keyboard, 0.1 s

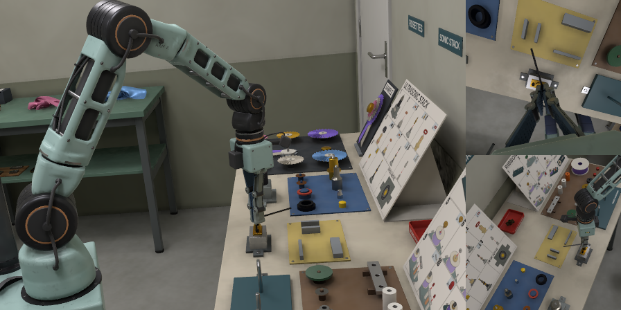R 1 565 1254, 0 100 0, 46 0 -89, 3. Base. Camera 646, -3 31 95, 100 10 0

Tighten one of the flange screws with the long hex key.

> f2 x3
